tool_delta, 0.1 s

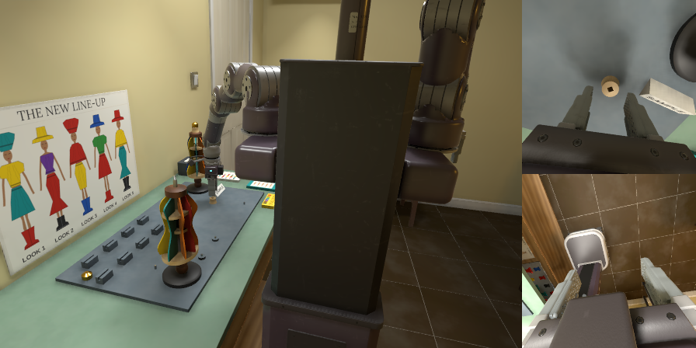R 533 271 908, 0 100 0, 96 0 -26, 94. L -195 551 1250, 0 100 -1, 0 1 100, 48. Base. Camera 621, 1 35 94, 100 -2 0

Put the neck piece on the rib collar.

R500500500 L500501511
